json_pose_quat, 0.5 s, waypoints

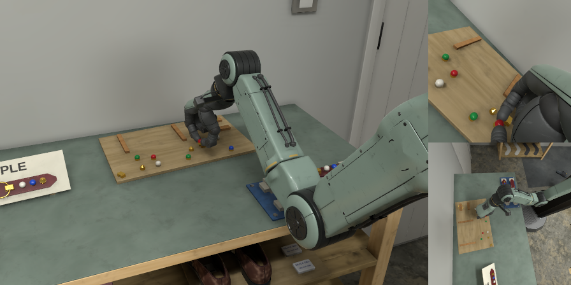R 713 -124 897, 1 0 -100, 100 -8 1, 1, tips 22 41 129, 24 68 131, 8 52 84, -13 49 74. Base. Camera -10 431 1393, 68 -56 -48, -64 -77 -1
{"arm": {"position": [0.713, -0.124, 0.897], "rotation": [0.005, 0.736, 0.677, 0.002], "gripper": 0.001, "thumb": [0.022, 0.041, 0.129], "index": [0.024, 0.068, 0.131], "middle": [0.008, 0.052, 0.084], "ring": [-0.013, 0.049, 0.074]}, "base": [0.000, 0.000, 0.000]}

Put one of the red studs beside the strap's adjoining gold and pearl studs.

{"arm": {"position": [0.598, -0.156, 0.903], "rotation": [0.001, 0.777, 0.630, 0.001], "gripper": 0.000, "thumb": [0.022, 0.042, 0.128], "index": [0.024, 0.067, 0.130], "ring": [-0.013, 0.049, 0.075]}}
